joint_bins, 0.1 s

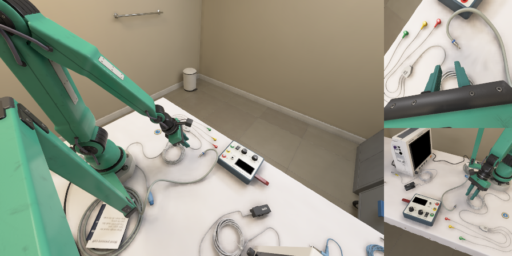R joints 31 1 146 5 -172, 298 -177 95, 40 -24 -89, -61 -79 -6, 30. Camera 38 -464 588, 50 48 -72, 69 -72 0

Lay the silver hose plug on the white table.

128 127 128 129 128 69
